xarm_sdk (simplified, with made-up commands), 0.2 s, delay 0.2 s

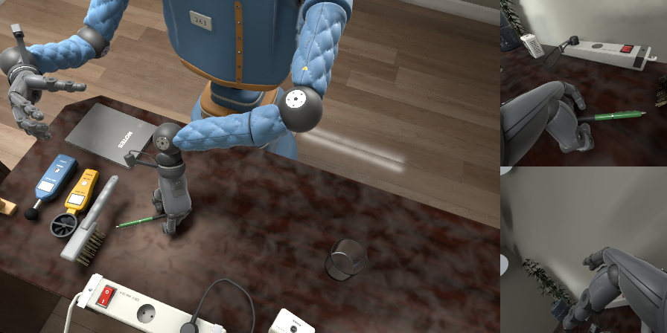R 578 -149 1056, -5 100 4, 97 4 24, 96, tips 17 -13 122, 29 106 124, 6 107 125, -18 107 121. L 628 36 749, 26 -33 -91, -59 -80 12, 16, tips 17 -24 108, 26 -68 108, 6 -44 75, -13 -40 67. Camera 881 339 1613, -48 -15 -87, -35 93 3
right.set_servo_cartesian([578.1, -149.3, 1055.6, 81.0, -75.7, -168.3])
right.set_gripper_position(850)
right.move_thumb(16.8, -12.7, 121.9)
right.move_index(29.1, 105.9, 123.5)
right.move_middle(5.6, 107.0, 124.6)
right.move_ring(-18.0, 106.8, 121.1)
left.set_servo_cartesian([628.4, 36.1, 748.6, 172.3, -23.5, -33.3])
left.set_gripper_position(138)
left.move_thumb(17.1, -23.8, 107.6)
left.move_index(25.9, -67.9, 107.8)
left.move_middle(5.6, -43.8, 74.7)
left.move_ring(-13.1, -40.0, 66.6)

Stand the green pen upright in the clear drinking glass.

right.set_servo_cartesian([578.4, -149.4, 1055.2, 81.1, -75.7, -168.3])
left.set_servo_cartesian([628.8, 35.7, 744.9, 172.2, -23.5, -33.3])
left.set_gripper_position(82)
left.move_thumb(17.1, -28.8, 107.6)
left.move_index(25.9, -64.0, 108.8)
left.move_middle(5.6, -44.0, 74.6)
left.move_ring(-13.2, -39.9, 66.7)
